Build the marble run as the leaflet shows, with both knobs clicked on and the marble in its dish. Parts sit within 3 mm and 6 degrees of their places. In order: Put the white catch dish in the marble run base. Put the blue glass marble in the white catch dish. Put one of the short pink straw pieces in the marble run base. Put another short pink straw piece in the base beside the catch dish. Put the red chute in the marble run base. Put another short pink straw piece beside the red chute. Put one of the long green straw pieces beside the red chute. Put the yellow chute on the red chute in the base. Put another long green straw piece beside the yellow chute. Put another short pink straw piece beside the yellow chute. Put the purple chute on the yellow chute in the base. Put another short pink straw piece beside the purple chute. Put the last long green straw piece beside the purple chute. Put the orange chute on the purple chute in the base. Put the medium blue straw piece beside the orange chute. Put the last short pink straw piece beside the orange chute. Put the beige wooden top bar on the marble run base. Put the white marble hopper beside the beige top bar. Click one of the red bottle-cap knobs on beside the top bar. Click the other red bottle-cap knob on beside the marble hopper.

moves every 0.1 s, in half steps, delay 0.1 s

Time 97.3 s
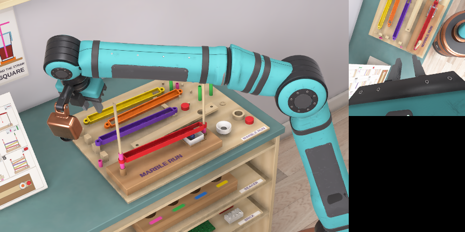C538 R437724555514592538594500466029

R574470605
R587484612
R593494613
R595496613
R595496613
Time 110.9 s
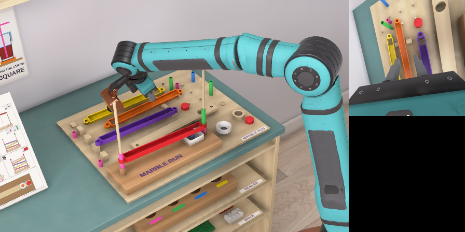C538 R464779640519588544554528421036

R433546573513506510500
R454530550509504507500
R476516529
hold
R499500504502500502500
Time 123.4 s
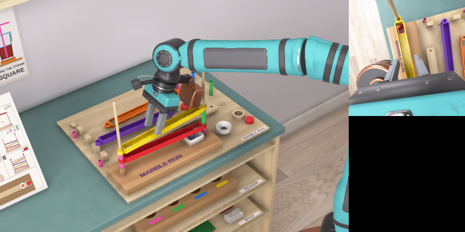C538 R471761576472594481444500583040

R465496559497500504500
R487508586497502504489
R511518614497502504500
R525522630497502506500
R533526641497502506500
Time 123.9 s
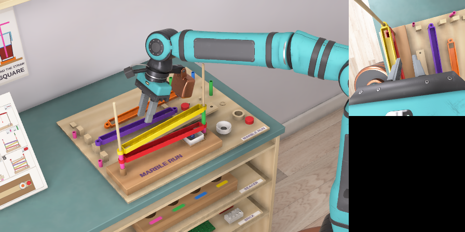C538 R467762590469593479444500583029

R535526643497502506500
R535526645
R535526645499502504500
R535526645499502504500
R537528646497502506500
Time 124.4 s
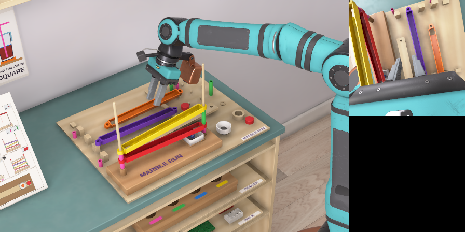C538 R473767618466591477444500583029

R537528644497502506500
R537528646497502506500
R535526645
R535526643499502504500
R533526641499502504500
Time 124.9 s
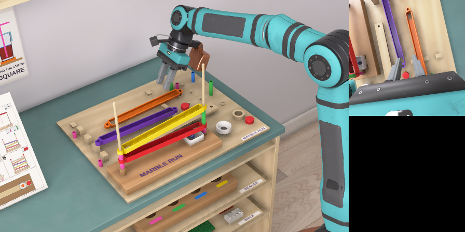C538 R479772644462589475445500584029

R529522627499502504500
R524514606499502504500
R516506573
R509500539
hold
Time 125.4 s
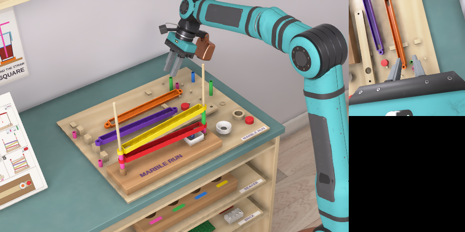C538 R485776669459588474446500584029

hold
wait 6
R500498498
R498498498
hold
hold
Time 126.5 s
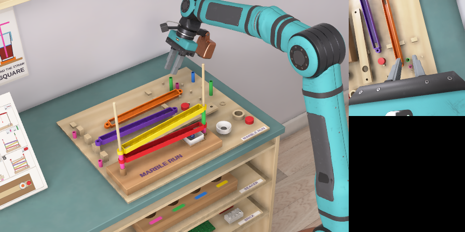C538 R485777670459588474446500584029

hold
R502516498
R502536498
R502550498
R502552498
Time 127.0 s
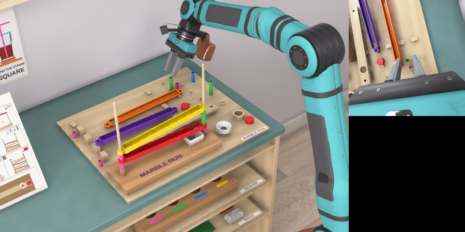C538 R485781670459588474446500584029

R502548498
R502540498
R500526498
R500514498
hold
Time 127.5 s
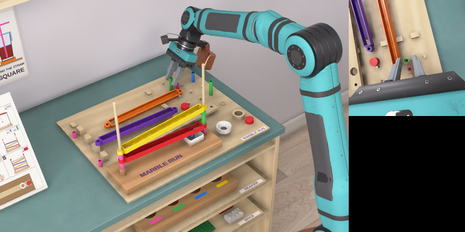C538 R485789670459588474446500584029

hold
R502498498500500500480
hold
hold
hold
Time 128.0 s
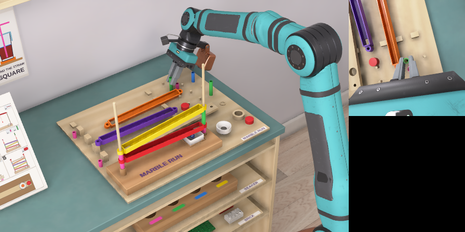C538 R485789670459588474446500584011

hold
R500496498500500500497
R500496498500500500497
R500496498500500500497
R500498498500500500497
R502498498500500502497
R502498498500500502497
R502498500500500500497
R500494498500500500497
R500478498500500500497
